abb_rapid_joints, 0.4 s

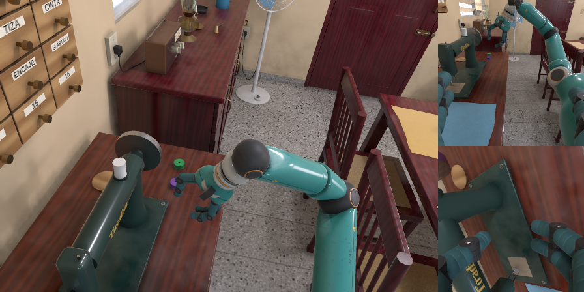R joints 90 128 -11 103 -71 95 42, 476 -453 202, 50 -15 -86, -80 30 -52, 45, tips 0 -32 145, 12 30 146, -12 30 146. L joints 95 65 18 124 -54 72 -87, 371 106 273, 0 -99 -15, -100 0 -2, 126, tips 0 75 145, 12 -74 147, -12 -74 147. Torso joints 155. Camera 396 41 803, 4 -77 -64, -98 -15 11
T_ROB_R: MoveAbsJ [90.2,128.2,-11.5,103.1,-71.3,95.3,41.8], vmax, fine, tool0;
T_ROB_R: g_MoveTo 44.6;
T_ROB_R: Set_thumb [0.0,-31.6,145.3];
T_ROB_R: Set_index [11.5,30.1,146.4];
T_ROB_R: Set_middle [-11.5,30.1,146.4];
T_ROB_L: MoveAbsJ [95.3,64.7,18.2,124.4,-53.6,72.1,-86.9], vmax, fine, tool0;
T_ROB_L: g_MoveTo 126.1;
T_ROB_L: Set_thumb [0.0,75.2,145.4];
T_ROB_L: Set_index [11.5,-74.1,146.5];
T_ROB_L: Set_middle [-11.5,-74.1,146.5];
Set_torso [154.5];

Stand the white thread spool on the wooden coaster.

T_ROB_R: MoveAbsJ [97.0,127.5,-18.4,104.9,-77.9,89.1,25.5], vmax, fine, tool0;
T_ROB_R: g_MoveTo 45.9;
T_ROB_R: Set_thumb [0.0,-31.7,145.4];
T_ROB_R: Set_index [11.5,31.3,146.5];
T_ROB_R: Set_middle [-11.5,31.3,146.5];
